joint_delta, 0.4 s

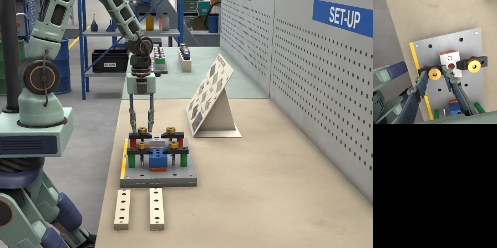R joints -22 15 7 132 -3 32 -62, 333 169 107, 1 1 -100, 100 6 1, 41. Torso joints 348. Base. Camera 347 -1526 630, 8 95 -29, 100 -8 1

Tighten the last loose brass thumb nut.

R459500458499517500698479 B500500500
